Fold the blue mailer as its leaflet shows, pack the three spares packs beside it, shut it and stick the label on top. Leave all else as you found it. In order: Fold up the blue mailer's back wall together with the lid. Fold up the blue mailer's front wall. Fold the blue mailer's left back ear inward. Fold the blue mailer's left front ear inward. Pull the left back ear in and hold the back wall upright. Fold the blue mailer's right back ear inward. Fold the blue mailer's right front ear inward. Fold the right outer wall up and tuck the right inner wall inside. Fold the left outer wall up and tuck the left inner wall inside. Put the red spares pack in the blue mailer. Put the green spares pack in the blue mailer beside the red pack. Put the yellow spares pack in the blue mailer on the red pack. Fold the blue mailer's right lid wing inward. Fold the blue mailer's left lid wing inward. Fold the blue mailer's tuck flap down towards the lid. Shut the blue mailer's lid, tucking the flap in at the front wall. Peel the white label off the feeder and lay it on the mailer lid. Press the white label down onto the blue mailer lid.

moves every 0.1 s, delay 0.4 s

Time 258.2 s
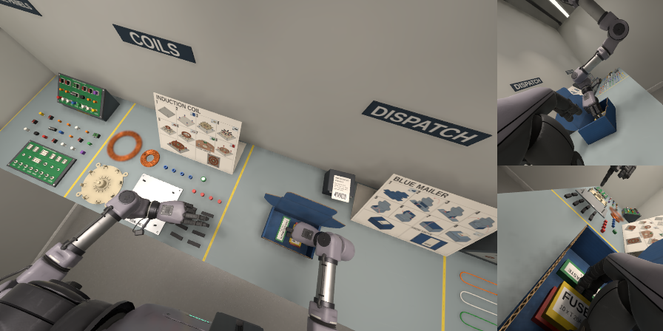C569 R554723255503600508407500538046t515514625i523575626m505576625r488543556l472540550e545651175 L449691267556583493418556509096t515512623i526395624m505394625r489460566l473463560e373621215

R501465500 L525508499500503499500t500494500i499509500m500511500
R503460499499502501500t500500499 L524508499500503500500t500495500i500504500m500505500
R506466497497504503500t500498500i500502500m500502500 L524507500500503500500i500499500m500501500
R511476495494507505500t500494500i501508500m500508500r500499502l500499502 L525507500500503500500t500490501i500504500m500503500r500500499l500499499
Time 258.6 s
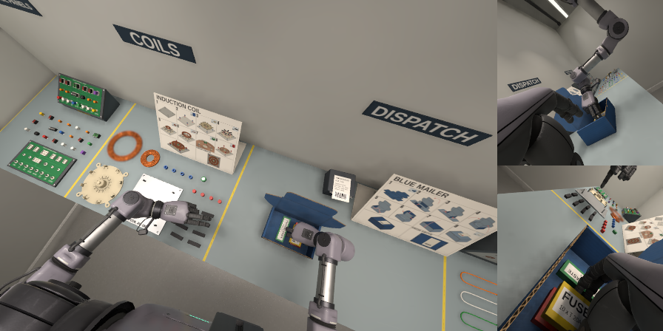C569 R554720255504600508407500538050t515512625i523577626m505577626r488543556l472540550e545651174 L456693267556582492418557511087t515504624i525403626m505402625r489460566l473463560e381629212

R516487493491511508500t501491500i501511500m500511500r500499505l500499504 L525507499500502500500t500498500i500501500m500502500r500499500l500499500
R519493492490513509500t501491500i501511500m500511500r500497506l501498506 L524507499500502500500t500496500r500500499
R521495491489514509500t500491500i501510500m500510500r500498506l500498505 L525508499500503500500t500502500i500500499r500500501
R520495491489513509500t500491500i501510500m500510500r500499505l500499505 L525508500500503500500i500501500
